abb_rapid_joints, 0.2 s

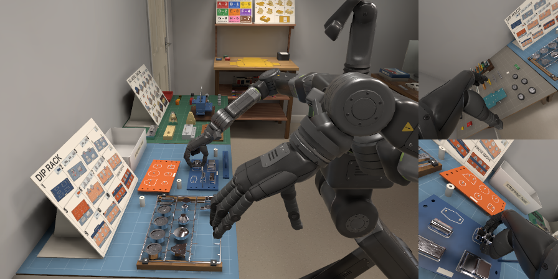R joints 69 71 -94 111 38 -47 63, 457 -329 26, 0 0 -100, 100 0 0, 31, tips 15 23 124, 24 69 126, 6 69 125, -10 43 56, -22 42 51. L joints 64 113 -34 116 106 -74 12, 304 472 371, 0 0 -100, -100 0 0, 96, tips 15 12 123, 21 -106 124, 4 -106 125, -13 -107 122, -28 -104 102. Torso joints 300. Base. Camera 365 869 687, 3 -91 -42, -100 -3 0
T_ROB_R: MoveAbsJ [69.4,70.8,-93.7,111.4,38.1,-46.7,63.3], vmax, fine, tool0;
T_ROB_R: g_MoveTo 31.1;
T_ROB_R: Set_thumb [14.6,22.8,124.2];
T_ROB_R: Set_index [23.8,68.7,125.5];
T_ROB_R: Set_middle [6.0,69.1,125.4];
T_ROB_R: Set_ring [-10.0,42.6,55.9];
T_ROB_R: Set_little [-21.7,41.6,50.7];
T_ROB_L: MoveAbsJ [64.0,113.4,-34.5,115.8,106.2,-74.4,11.9], vmax, fine, tool0;
T_ROB_L: g_MoveTo 96.0;
T_ROB_L: Set_thumb [15.0,12.0,123.1];
T_ROB_L: Set_index [21.1,-105.6,124.2];
T_ROB_L: Set_middle [4.0,-106.2,125.3];
T_ROB_L: Set_ring [-12.6,-106.9,121.5];
T_ROB_L: Set_little [-28.2,-104.4,102.2];
Set_torso [300.5];
Set_base [0.0,0.0,0.0];

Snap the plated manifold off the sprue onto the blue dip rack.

T_ROB_R: MoveAbsJ [69.2,70.7,-93.8,111.1,37.8,-46.5,63.4], vmax, fine, tool0;
T_ROB_R: g_MoveTo 15.9;
T_ROB_R: Set_thumb [15.7,34.1,122.1];
T_ROB_R: Set_index [23.2,63.6,124.5];
T_ROB_R: Set_middle [5.8,63.4,123.6];
T_ROB_R: Set_ring [-10.5,42.1,56.5];
T_ROB_R: Set_little [-21.3,41.6,50.7];
Set_base [0.0,-0.1,0.0];
